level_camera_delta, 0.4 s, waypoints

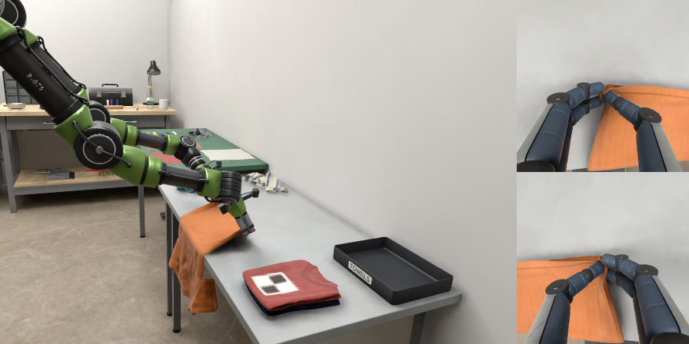R -12 510 1156, 37 87 33, 40 17 -90, 0, tips 0 -6 143, 12 7 145, -12 6 145. L -130 510 1424, 49 87 5, 40 -17 -90, 0, tips 0 8 143, 12 -7 145, -12 -7 145. Base. Camera 1372, 1 27 96, 100 -5 0

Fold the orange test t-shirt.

Rt500506497i500494498m500494497 Lt500495498i500504498m500505498 B500500500
